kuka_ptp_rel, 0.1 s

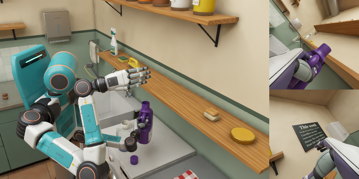R joints 68 16 -22 137 22 -88 100, 436 -13 841, 52 85 -8, 79 -44 43, 93, tips 15 -10 122, 21 103 119, 4 105 123, -13 105 119, -28 101 98. L joints -4 5 -2 98 80 85 -8, 400 417 338, 69 71 15, 72 -65 -23, 0, tips 15 -51 115, 23 -50 119, 7 -35 107, -13 -28 93, -19 -35 96. Torso joints 678. Camera 665 -872 1202, -24 86 -44, 96 27 0

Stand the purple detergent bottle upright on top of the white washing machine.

L: PTP_REL {A1 3.94, A2 -0.33, A3 -0.94, A4 -5.03, A5 0.11, A6 3.15, A7 0.24}
